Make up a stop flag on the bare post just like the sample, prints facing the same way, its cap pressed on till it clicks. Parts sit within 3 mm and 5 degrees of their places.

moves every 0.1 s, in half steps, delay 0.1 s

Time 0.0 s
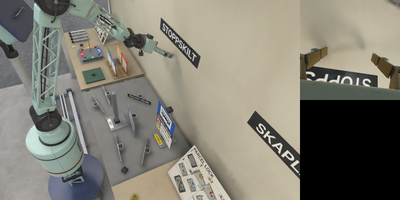C548 R533702554571553547442505582176e402581459

hold
R499500494498498500500
R500502486494496497500
R500506465489494492500
R499512447484490487500
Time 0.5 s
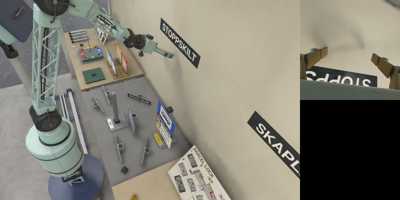C548 R533702551571553546441509580176e401581458

R498514429476486484500
R500516417472482483500
R501516411471482483500
R500516405471482483460
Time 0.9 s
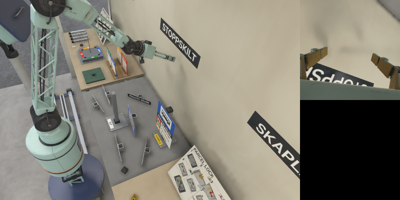C548 R533705535572552546434531568176e400579451

R500518407469482482460
R500520405468482484460
R503518403468482484460
R501516403470482485460
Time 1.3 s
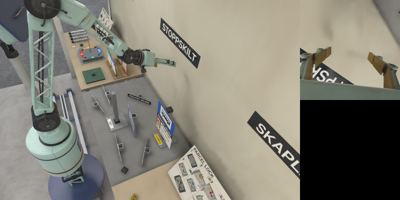C548 R532709518572553545430550552146e399578446

R501518403470482485460
R502518405468482484460
R502516405468480484466
R503516403468480486500
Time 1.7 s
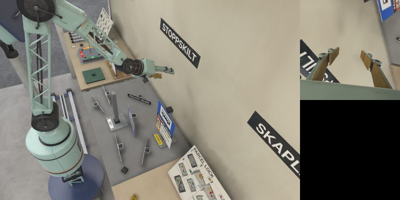C548 R532713495571554545432569525081e398577437

R503516401468482486500
R503516401468482486500
R505516403470480487500
R505516401470480487500
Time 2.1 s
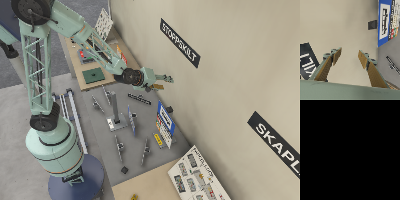C548 R532716475570556544438578499076e399577430

R503516401468480486500
R503516401468480486500
R503516401468478488500
R503516401470478489500
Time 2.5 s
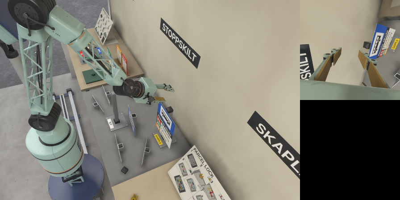C548 R533719454568559543449581472076e401577422

R503516401470478489500
R505516401468480488500
R505514401468480488500
R503512403468478488500
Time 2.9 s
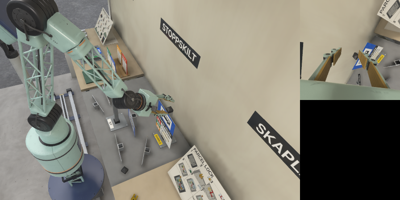C548 R533722434566562542463576447076e404579415

R503514401469478491500
R505514401469478491500
R505514401469478491500
R505512399469476491500
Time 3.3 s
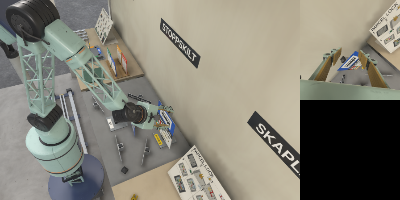C548 R533725414564565540480565427076e407580407

R505512401469476491500
R505514401469476491500
R503512401469476491500
R505512401469476491500
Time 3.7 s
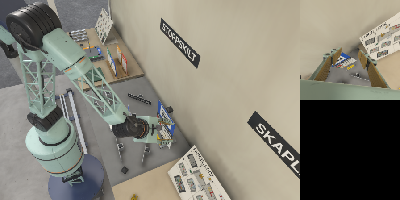C548 R533727396562569539497551414076e409582400

R505512401471476491500
R505512401471476491500
R505512401471474493500
R505512401469474493500
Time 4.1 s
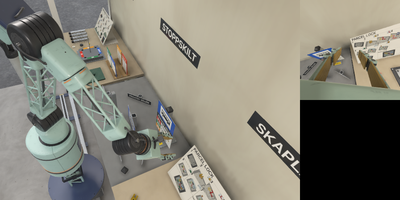C548 R533730375559572536518533407076e413585391

R505512401471474493500
R505512403471474493500
R504512409473476493500
R502510419475478494500
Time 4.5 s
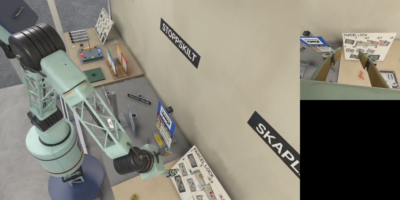C548 R534733355555576534538513408076e416589381

R503508436481484495500
R503506458486490498500
R502502478492496499500
hold
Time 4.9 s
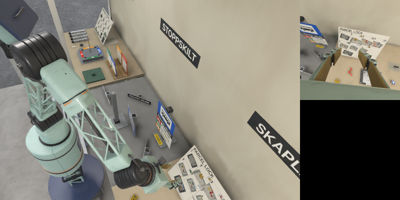C548 R534734343554578531549501413076e419592374

R500500500498500500500
hold
hold
B500501500
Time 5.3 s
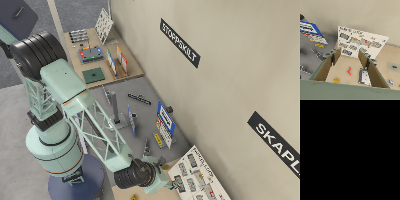C548 R534734342554578531549500413076e419592374

B500505500
R500500500 B500510500
B500515500
B500520500
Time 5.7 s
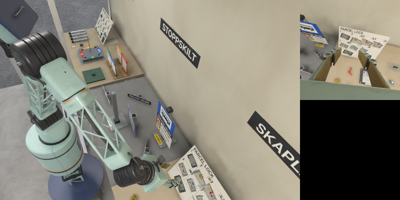C548 R533734345554578531549500413076e418592376

B500526500
B500531500
B499535500
B499539500
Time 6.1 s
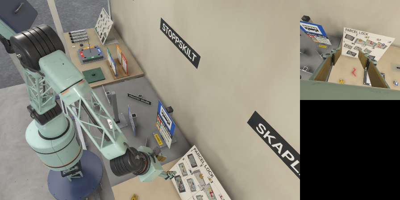C548 R528734355554578531549500413076e414592385

B500543500
B500547500
B500551500
B500555500
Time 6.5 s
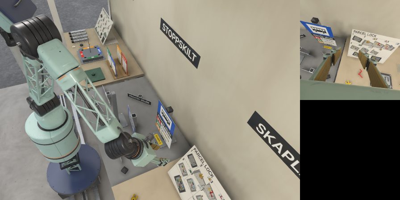C548 R521734371554579531549500413076e407592401

B499559500
B499562500
B500564500
B500567500
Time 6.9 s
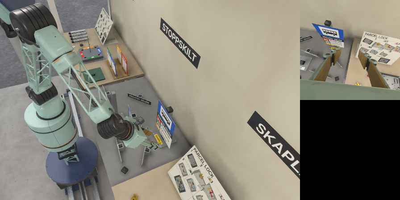C548 R509734397554578531549500413076e394592429

B499569500
B499571500
B500572500
B500573500
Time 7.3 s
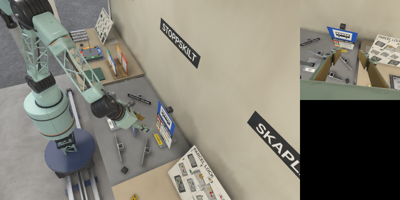C548 R497734423554578531549500413076e382592455

B499574500
B499575500
B500575500
B500574500
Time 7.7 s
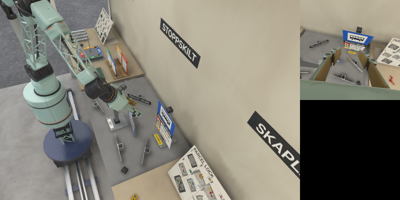C548 R486734448554578531549500413076e372592476

B499573500
B499573500
B500572500
B500570500
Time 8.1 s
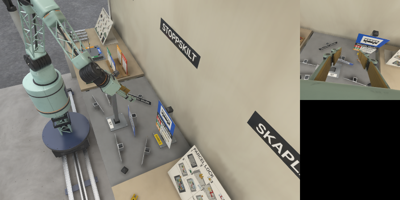C548 R472734479554578531549500413076e357592511

B499567500
B499565500
B500562500
B500559500
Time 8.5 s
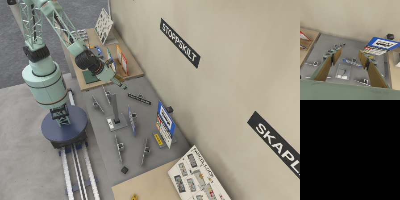C548 R461734504554578530549500413076e345592536

B500556500
B500553500
B499549500
B499545500
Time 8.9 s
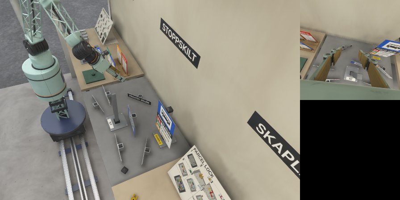C548 R451734524554579530549500413076e336592556

B500540500
B500536500
B500531500
B500526500
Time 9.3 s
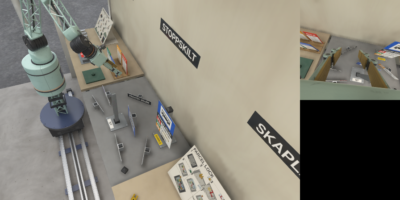C548 R445734538554578530549500413076e330592570

B500522501
R500500500500500500500 B500517500
B500512500
R500500498 B500506500
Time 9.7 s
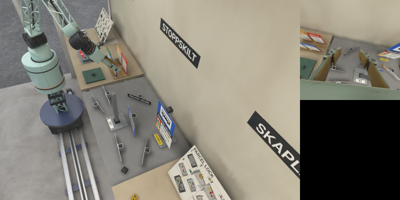C548 R442734545554579530549500413076e327592576

hold
hold
hold
hold
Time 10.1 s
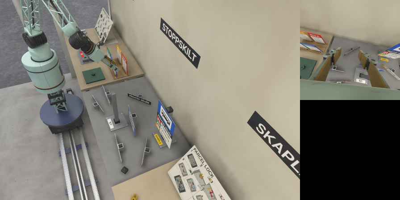C548 R442734545554579530549500413076e327592577

R506504491500502500500
R512510480500504500500
R523520459500508500500
R534528443500510498500
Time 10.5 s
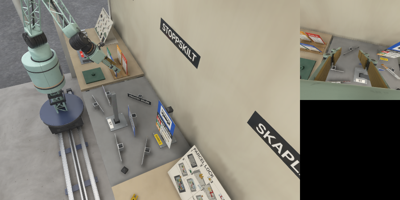C548 R444735542554579529547500412076e328593576

R543538426500514498500
R549542417500516498500
R552542412498518498500
R552544412498518498500
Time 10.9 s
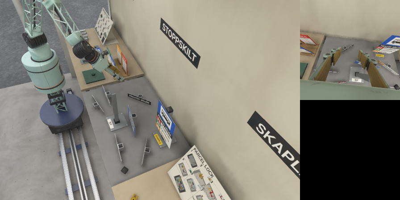C548 R453743527557578525539501408076e335600567

R550544413499518496500
R550546411497520495500
R550546411497520495500
R550546411497520495500
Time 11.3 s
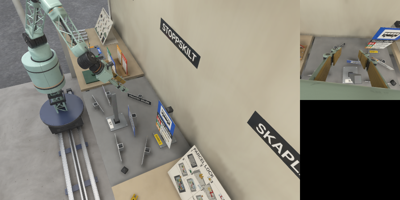C548 R464753507560578518527502404076e346614554

R546550411497518495500
R546550413497518495500
R544552412497518495500
R542554410496518497500
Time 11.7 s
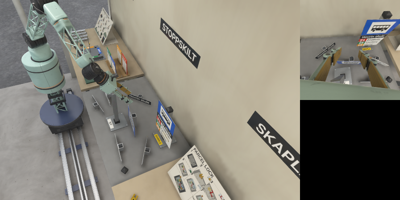C548 R472762491562577512518501402076e351623546

R538558411497518495500
R537558413497518495500
R535560415497518495500
R533562414497516495500
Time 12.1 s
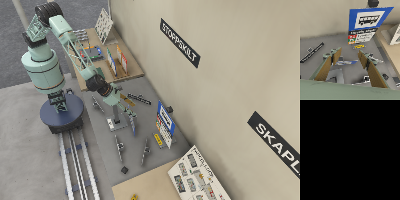C548 R481776471564577505506502400076e360641534

R529566416497516495500
R527568415495516493500
R527568417495516493500
R527570417497514495500
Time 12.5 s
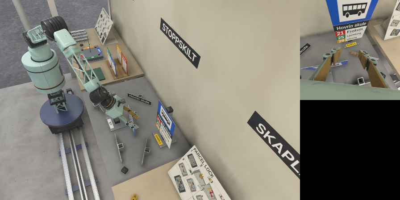C548 R486790453565576499497501400076e365658524

R526570419497514495500
R526572421497514493500
R528572422495512493500
R531574424495512495500
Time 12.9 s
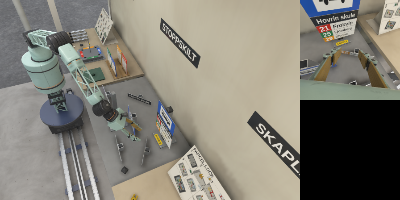C548 R490803439566575495490502401076e368672517

R537570439497510495500
R540560458
R535544476495504495500
R526528488495504495500
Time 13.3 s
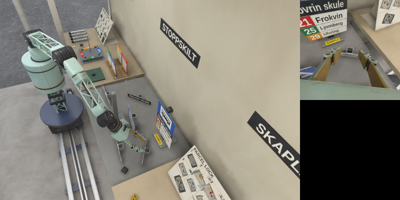C548 R497817428566575492486502401076e371693511

R515510496
hold
hold
hold
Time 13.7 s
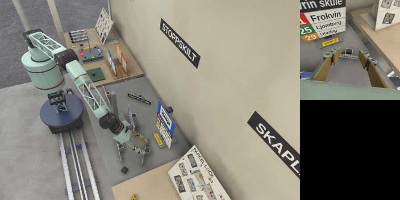C548 R499819427567573489485500401076e373699511

hold
hold
R506506501
R514516500
R531534499
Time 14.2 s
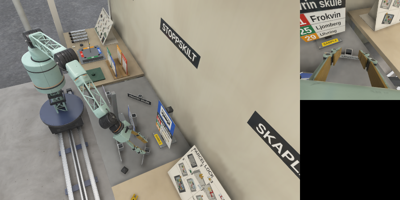C548 R500820427567573489484500401076e374700511

R541544497
R543548495
R539542495
R531528495
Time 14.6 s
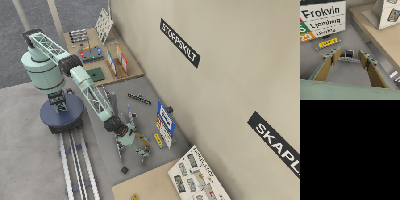C548 R507828427566574490485500401076e377713512

R523522498
R511508498
R504504499
hold
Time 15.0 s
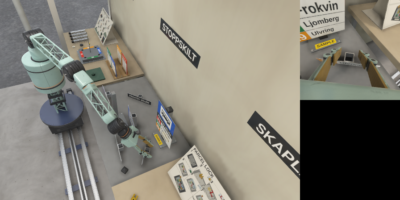C548 R511832426567574489484500401076e379722512

R500500500500500500460
R500500500500500500460
R500500500500500500460
R500502500500500500460
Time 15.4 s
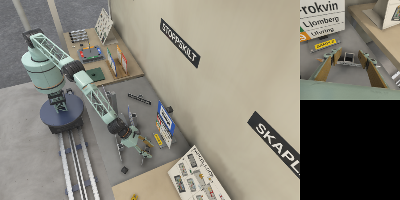C548 R511832426567573489484500401068e379722512

R500500498500500500460
R500500500500500500460
R500500500
hold
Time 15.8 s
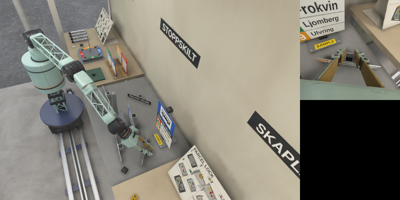C548 R512832426567573489484500401037e379723512

hold
hold
hold
hold
R500488500
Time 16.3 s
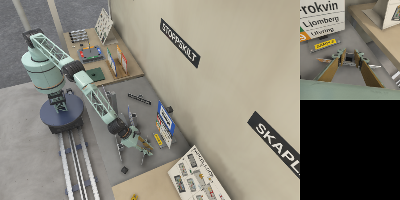C548 R512832426567573489484500401036e379723512

R500472500
R495444505
R490422510500498500500
R481404525502496502500
